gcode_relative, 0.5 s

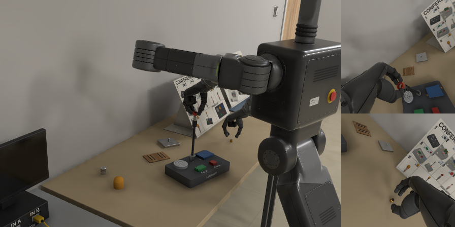R 437 -241 42, 0 0 -100, 90 43 0, 30, tips 15 25 124, 24 70 125, 6 69 125, -10 41 66, -21 39 59. L 351 103 258, -1 -2 -100, -96 -29 2, 15, tips 14 -31 124, 23 -61 125, 6 -61 125, -10 -43 56, -22 -42 51. Base. Camera -694 1148 799, 70 -62 -35, -65 -76 5

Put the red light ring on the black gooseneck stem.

T1 G91 G1 X0.0 Y0.0 Z0.0 A0.0 B0.0 C0.0 S29.9
T2 G91 G1 X0.5 Y0.4 Z-7.9 A0.0 B0.0 C0.0 S0.2
